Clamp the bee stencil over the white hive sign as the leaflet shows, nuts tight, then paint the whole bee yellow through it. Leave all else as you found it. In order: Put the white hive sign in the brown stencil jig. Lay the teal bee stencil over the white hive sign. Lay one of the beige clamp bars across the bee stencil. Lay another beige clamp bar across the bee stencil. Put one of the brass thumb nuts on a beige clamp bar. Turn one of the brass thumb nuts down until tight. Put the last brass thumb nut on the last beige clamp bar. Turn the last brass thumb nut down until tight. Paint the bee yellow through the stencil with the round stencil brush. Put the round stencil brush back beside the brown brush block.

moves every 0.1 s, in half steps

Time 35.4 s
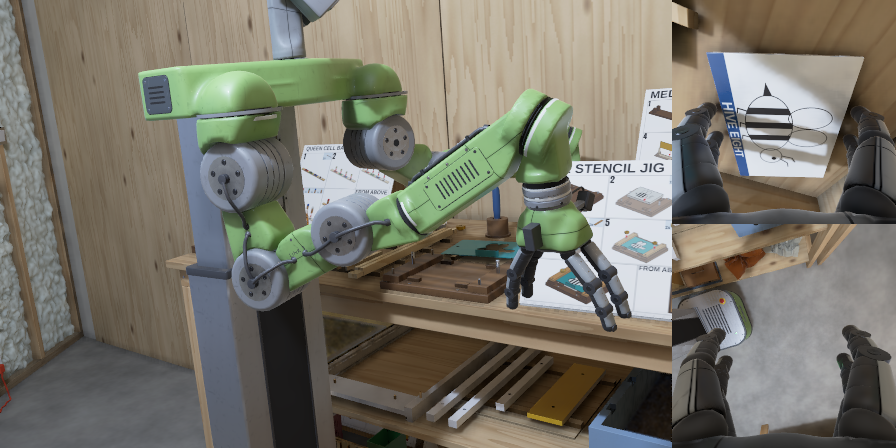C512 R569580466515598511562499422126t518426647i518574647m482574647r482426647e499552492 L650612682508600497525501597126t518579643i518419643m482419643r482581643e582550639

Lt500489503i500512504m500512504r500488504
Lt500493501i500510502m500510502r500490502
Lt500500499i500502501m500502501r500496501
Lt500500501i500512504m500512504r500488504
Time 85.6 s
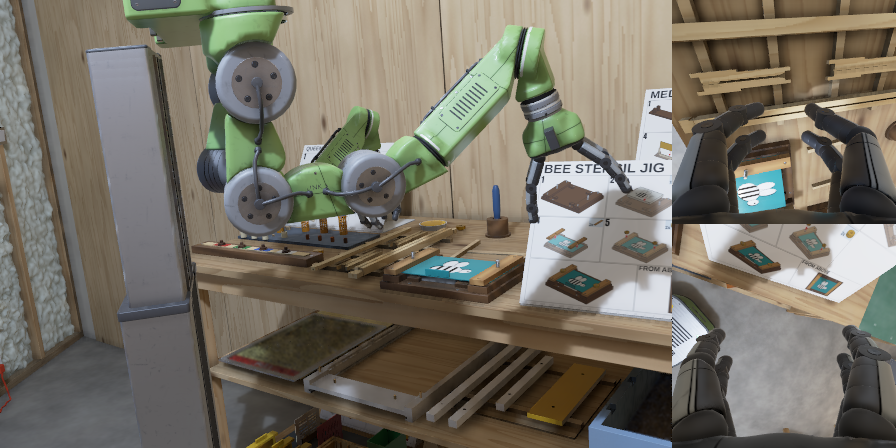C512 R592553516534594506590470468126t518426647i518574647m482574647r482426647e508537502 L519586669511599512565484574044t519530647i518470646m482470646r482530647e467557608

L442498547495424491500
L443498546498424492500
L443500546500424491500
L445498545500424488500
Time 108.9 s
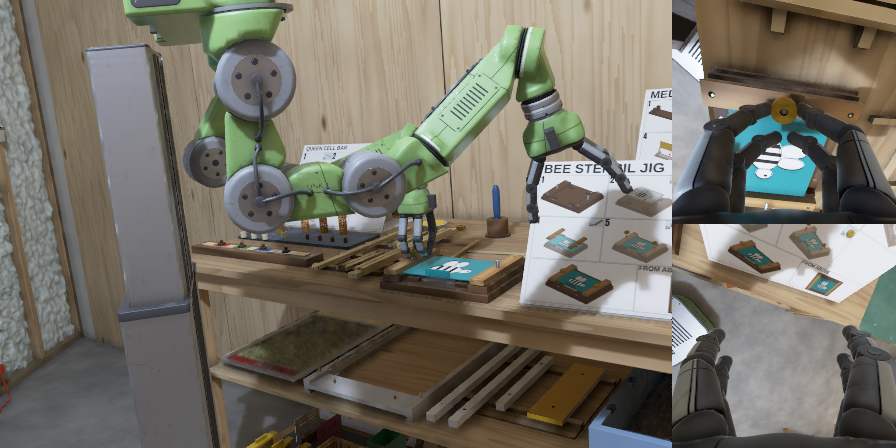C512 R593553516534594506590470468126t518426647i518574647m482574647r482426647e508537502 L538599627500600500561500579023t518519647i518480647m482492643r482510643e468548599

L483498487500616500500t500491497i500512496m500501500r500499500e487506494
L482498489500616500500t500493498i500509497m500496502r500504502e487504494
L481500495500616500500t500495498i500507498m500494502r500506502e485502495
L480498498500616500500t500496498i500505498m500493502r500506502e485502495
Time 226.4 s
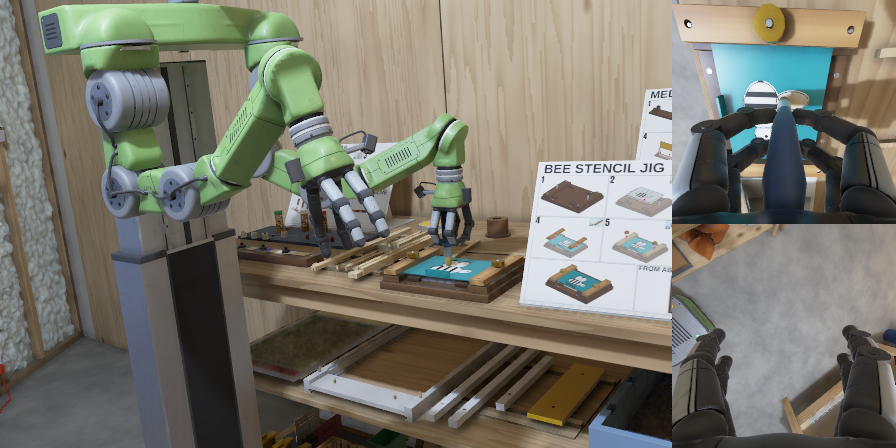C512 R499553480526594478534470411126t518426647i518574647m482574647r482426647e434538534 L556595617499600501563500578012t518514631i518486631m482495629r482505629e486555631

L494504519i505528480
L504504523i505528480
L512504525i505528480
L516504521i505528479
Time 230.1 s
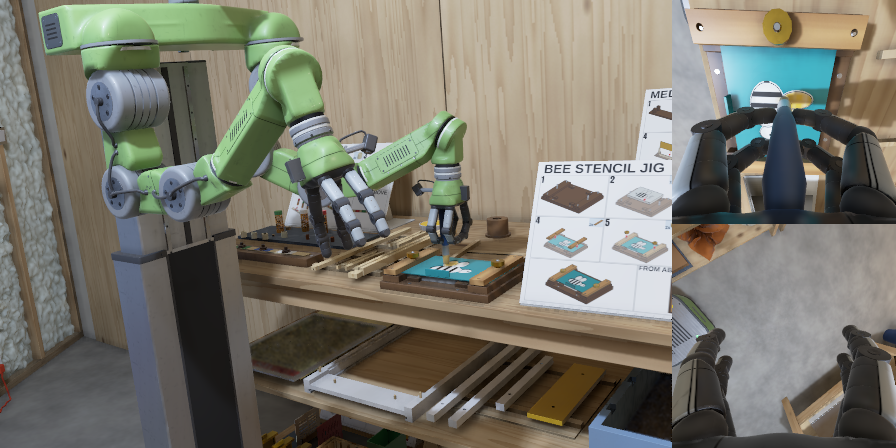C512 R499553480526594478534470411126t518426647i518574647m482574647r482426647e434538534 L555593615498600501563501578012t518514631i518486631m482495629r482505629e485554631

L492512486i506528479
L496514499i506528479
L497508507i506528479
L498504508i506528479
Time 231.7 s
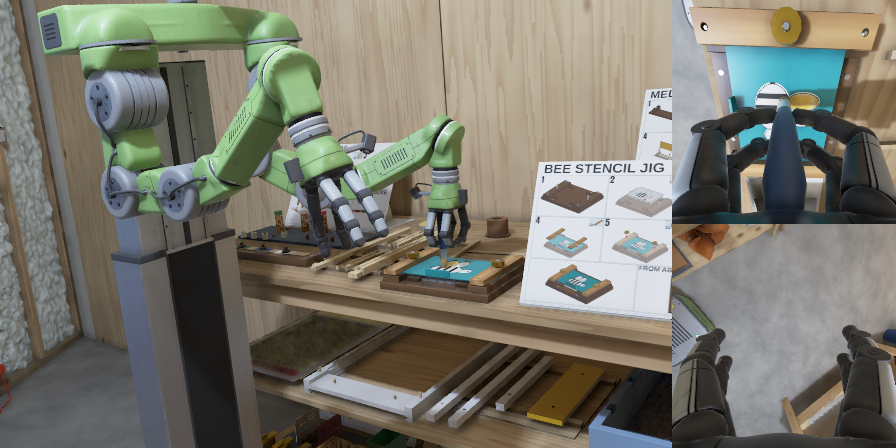C512 R499553480526594478534470411126t518426647i518574647m482574647r482426647e434538534 L554595614498600501563501578012t518514631i518486631m482495629r482505629e485556631

L512504488i506528479
L502504488i506528479
L489504494i506528479
L482504500i506528479
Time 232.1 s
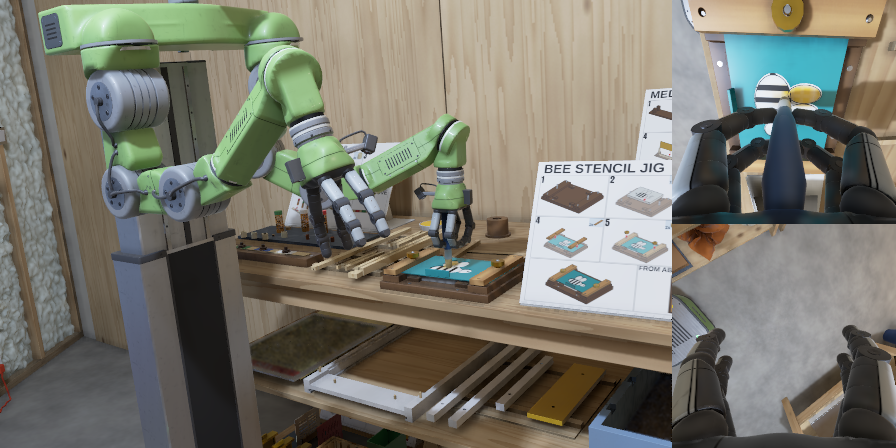C512 R500553480526594478534470411126t518426647i518574647m482574647r482426647e434538534 L556595612498600501563500578012t518514631i518486631m482495629r482505629e486556630

Li506527479
Li506528479
Li506528479
Li506528479
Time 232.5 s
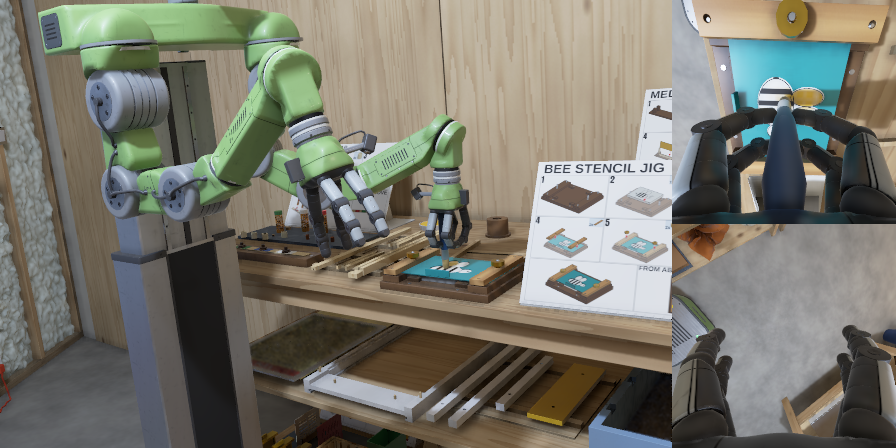C512 R499553480526594478534470411126t518426647i518574647m482574647r482426647e434538534 L554595612499600501563500578012t518514631i518486631m482495629r482505629e485556631

L497496504i506528479
L497476504i506528479
L508460520499502496500i506528479
L527458550501506486500i507528479
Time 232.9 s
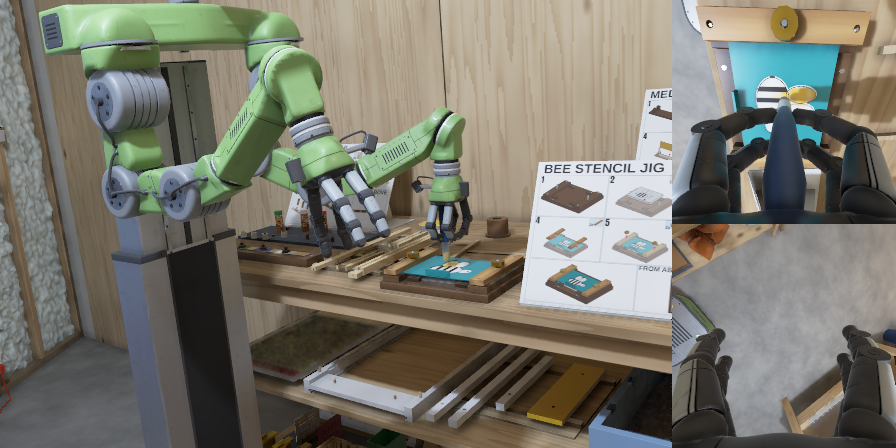C512 R500553480526594478534470411126t518426647i518574647m482574647r482426647e434538534 L556590615501600500564499577012t518514631i518486631m482495629r482505629e485553631

L540466579500510482500i507528479
L545474594500512480500i507528479
L539482601504514480500i507528479
L528486605505514483500i507528479
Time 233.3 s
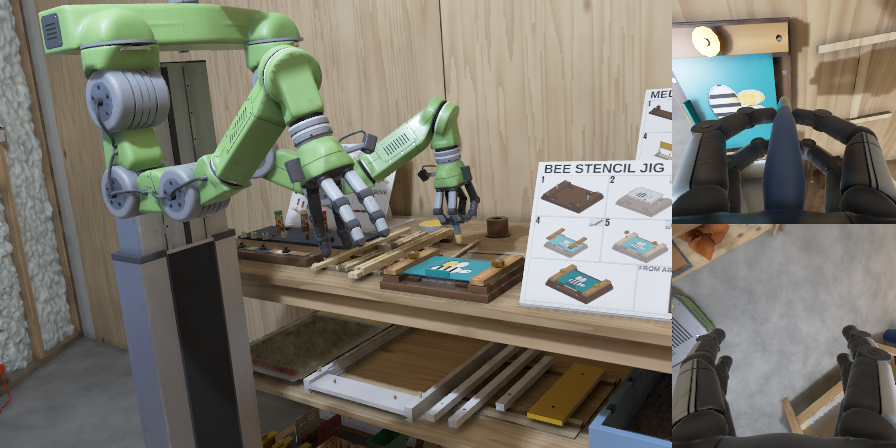C512 R499553480526594478534470411126t518426647i518574647m482574647r482426647e434538534 L565585634514599500570490571012t518514631i518486631m482495629r482505629e486554635

L516490609506514489500i507528479
L501494612507514493500i507528479
L488498612508514500500i507528479
L477498610507514503500i507528479
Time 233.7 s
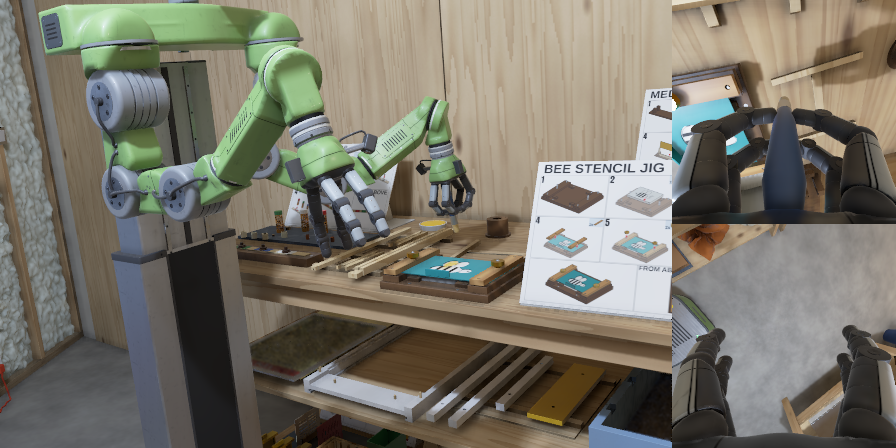C512 R499553480526594478534470411126t518426647i518574647m482574647r482426647e434538534 L566584657517599502576485563012t518514631i518486631m482495629r482505629e486554639

L471498608509514504500i507528479
L469500608511514504500i507528479
L471498608512514500500i507528479
L477498608513514498500i507528479
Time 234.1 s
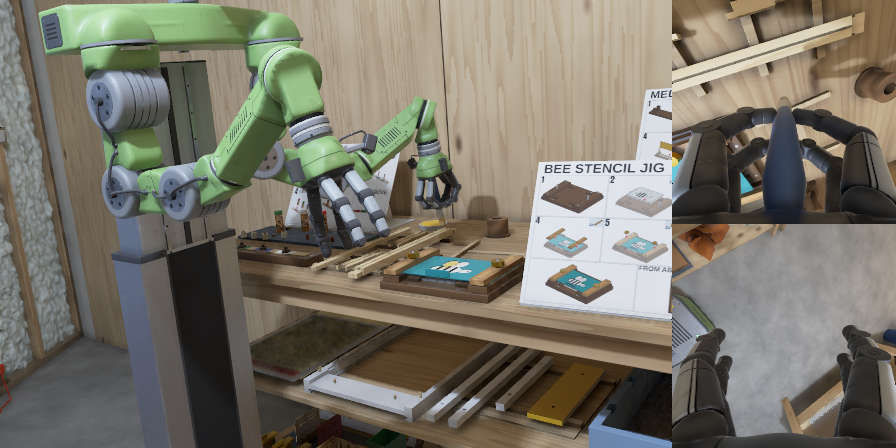C512 R500553480526594478534470411126t518426647i518574647m482574647r482426647e434538534 L560584680516598507583483554012t518514631i518486631m482495629r482505629e486552644

L485498609513514496500i507528479
L493500611513516498500i507528479
L499498612510516500500i507528479
L501498612509514504500i507528479
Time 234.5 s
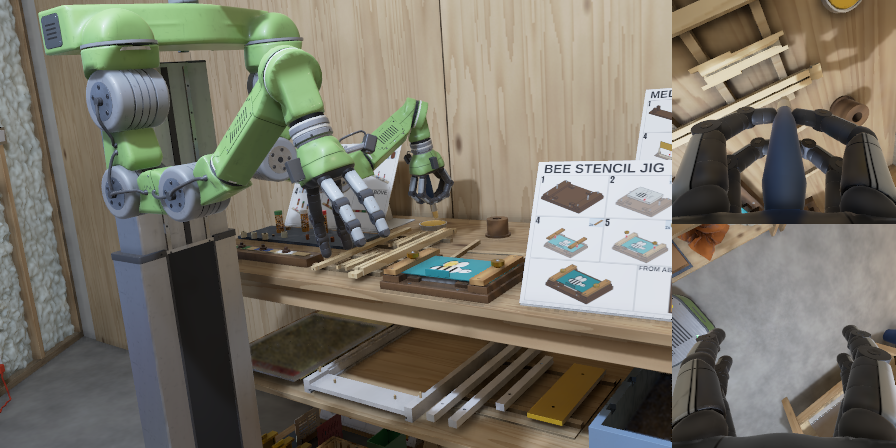C512 R499553480526594478534470411126t518426647i518574647m482574647r482426647e434538534 L560584703518598511588479543012t518514631i518486631m482495629r482505629e490551652

L503498613507514507500i507528479
L505498611502514511500i507528479
L505504611498514512500i507528479
L505516611495514513500i507528479
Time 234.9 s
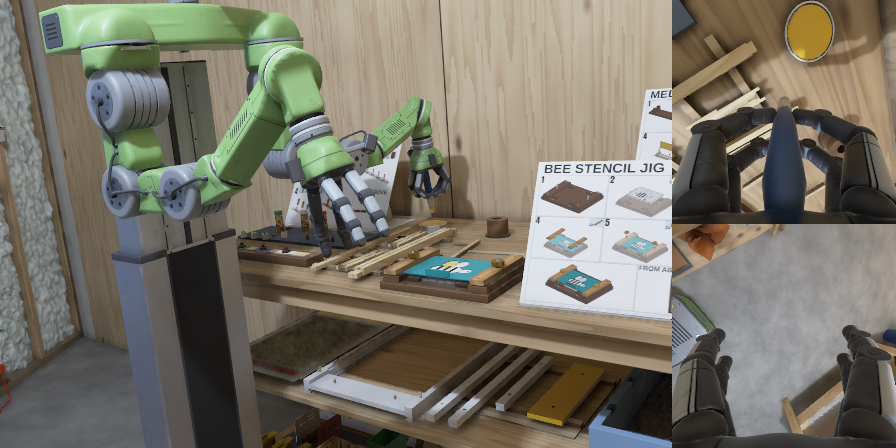C512 R500553480526594478534470411126t518426647i518574647m482574647r482426647e434538534 L561586726510599509593487533012t518514631i518486631m482495629r482505629e499544666

L506528607493514515500i507528479
Re500502500 L506534603491514515500i507528479e552428588
L506538587493512513500i507528479
L503536558497508507500i507528479
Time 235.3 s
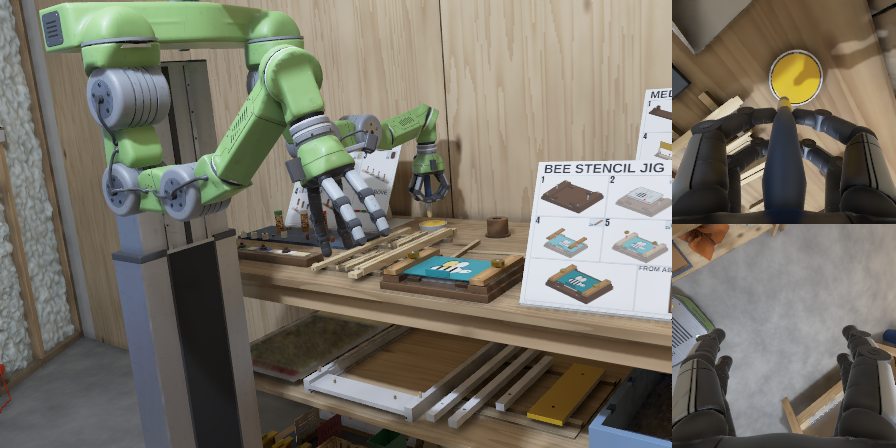C512 R500553480526594478534470411126t518426647i518574647m482574647r482426647e434538534 L562594746500600502597500525012t518514631i518486631m482495629r482505629e510531685

L500536531497504504500i507528479
L500530512i507528479
L500522500i507528479
Li507528479
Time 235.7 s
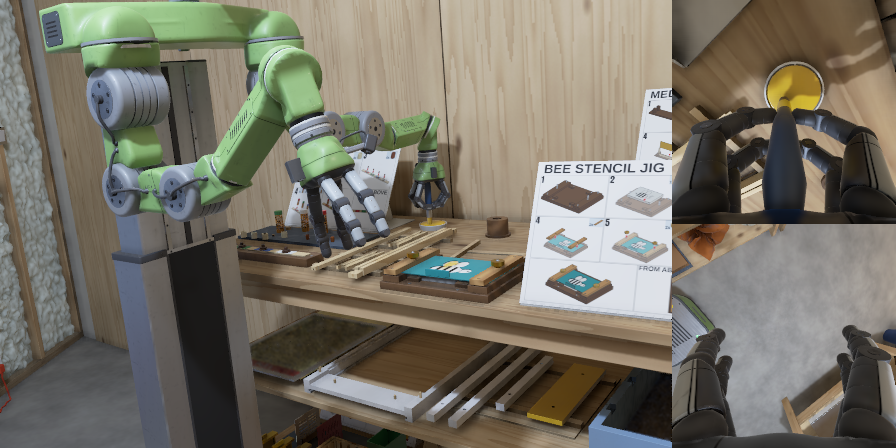C512 R499553480526594478534470411126t518426647i518574647m482574647r482426647e434538534 L563599748499600501597501524012t518514631i518486631m482495629r482505629e513529690

Li507528479
L498504498i507528479
Li507528479
L499496496500500500500i507528479
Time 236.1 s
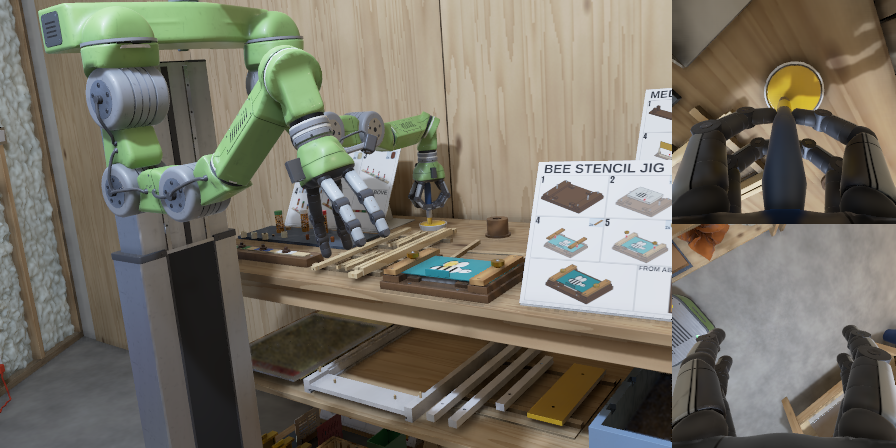C512 R499553480526594478534470411126t518426647i518574647m482574647r482426647e434538534 L563599748499600502597500524012t518514631i518486631m482495629r482505629e513529689

L500476492i507528479
L501458476503496496500i507528479
L499450445508492489500i507528479
L497454412509488485500i507528479
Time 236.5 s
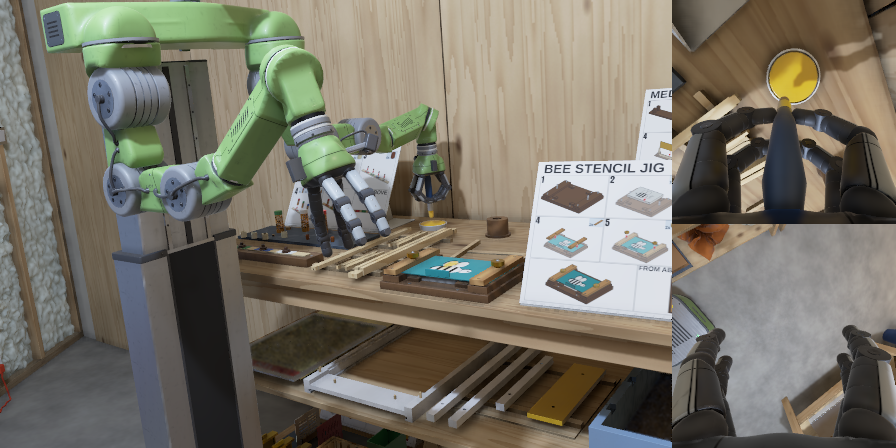C512 R500553480526594478534470411126t518426647i518574647m482574647r482426647e434538534 L563592741504600506596495527012t518514631i518486631m482495629r482505629e509533683

L496456395509486485500i507528479
L499462390507486485500i507528479
L499474388505486485500i507528479
L502486386502484488500i507528479
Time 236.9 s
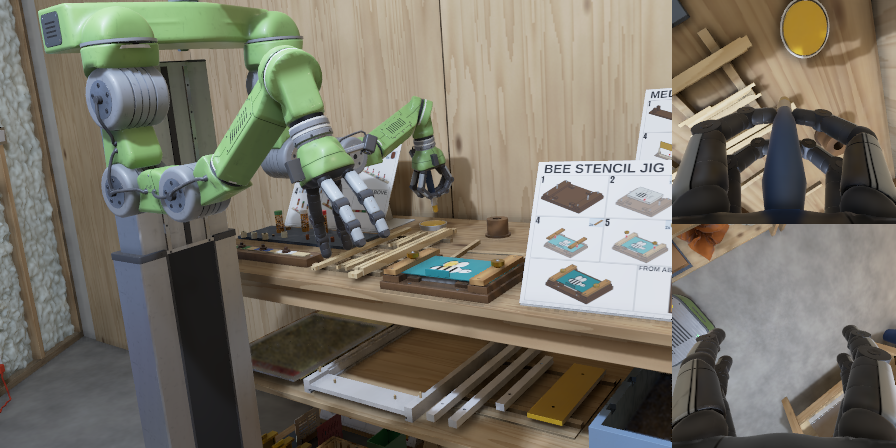C512 R499553480526594478534470411126t518426647i518574647m482574647r482426647e434538534 L563584719515598513591481536012t518514631i518486631m482495629r482505629e499543665

L502494386498484489500i507528479
L502498386494484491500i507528479
L500500384491484494500i507528479
L501500382491484496500i507528479
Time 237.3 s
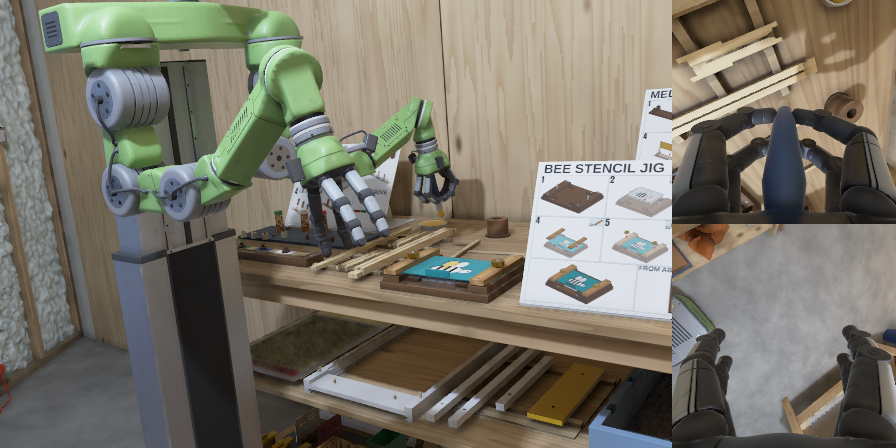C512 R500553480526594478534470411126t518426647i518574647m482574647r482426647e434538534 L563584695519597512585477547012t518514631i518486631m482495629r482505629e491549651

L502500384490486498500i507528479
L502500384487486502500i507528479
L502500384487484504500i507528479
L504500385487484504500i507528479
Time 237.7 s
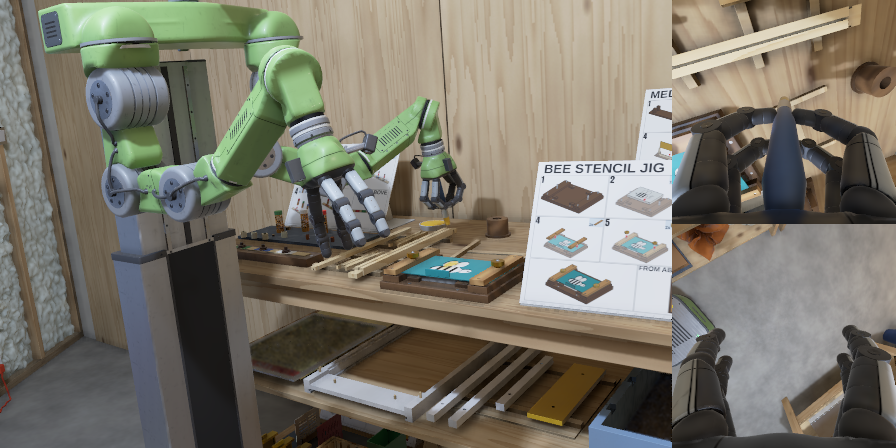C512 R500553480526594478534470411126t518426647i518574647m482574647r482426647e434538534 L564584672518598508580481557012t518514631i518486631m482495629r482505629e486551643

L506500387487484506500i507528479
L510500386489484506500i507528479
L514502387489484504500i507528479
L514504385491486504500i507528479
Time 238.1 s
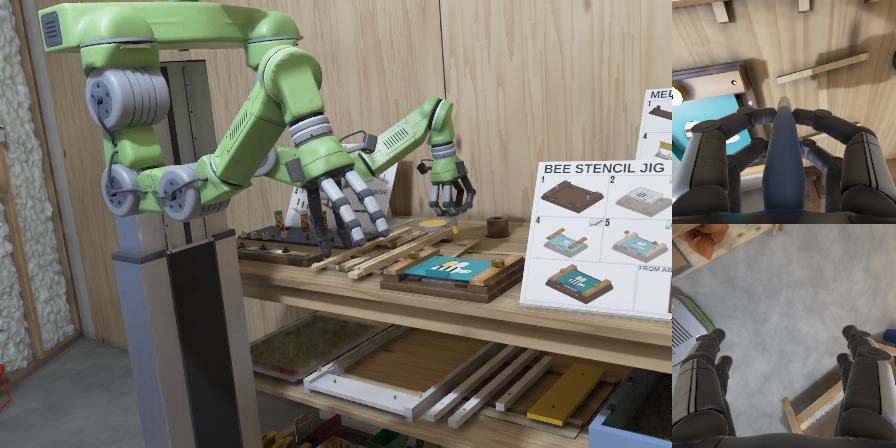C512 R499553480526594478534470411126t518426647i518574647m482574647r482426647e434538534 L566584648514599503573488567012t518514631i518486631m482495629r482505629e486551639

L508508385492486509500i507528479
L501512388496484511500i508528479
L495520389495484515500i508528479
L491524398497486518500i508528479
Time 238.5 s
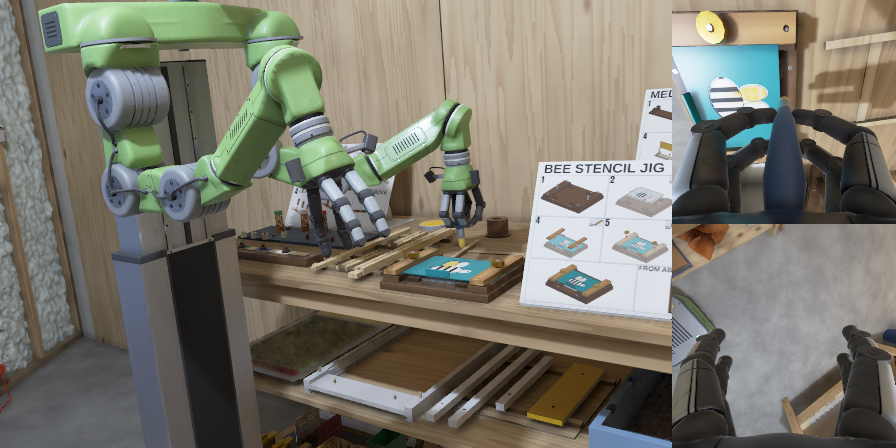C512 R499553480526594478534470411126t518426647i518574647m482574647r482426647e434538534 L566588625504600501566496575012t518514631i518486631m482495629r482505629e490551633

L491528419497488514500i508528479
L492530446498492510500i508528479
L493530472i508528478
L497524493i508528478
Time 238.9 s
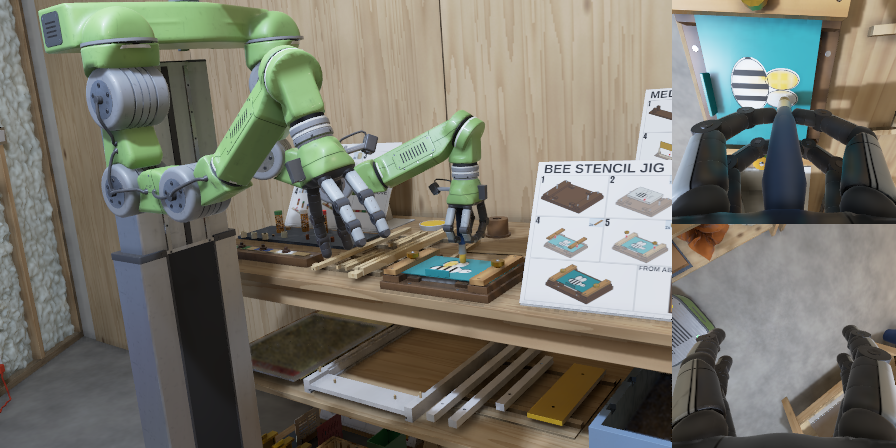C512 R500553480526594478534470411126t518426647i518574647m482574647r482426647e434538534 L565594615498600501563500578012t518514631i518486631m482495629r482505629e494552630

L500512508i508528478
L503504515i508528479
L505504517i508528479
L506504513i508528478
